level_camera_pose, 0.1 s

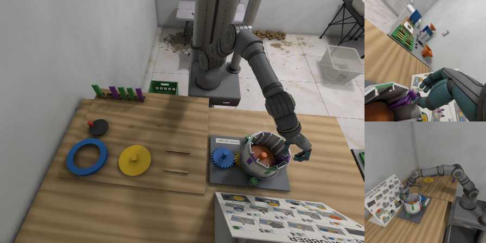R 382 592 234, 3 98 -17, 82 -12 -57, 19, tips 13 24 105, 20 55 105, 5 55 105. Base. Camera 1621, 0 85 53, 100 0 0
R595648309503598483582488443019t500500500i500500500m500500500 B500500500

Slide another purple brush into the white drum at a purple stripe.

R589640313499599483569488429020
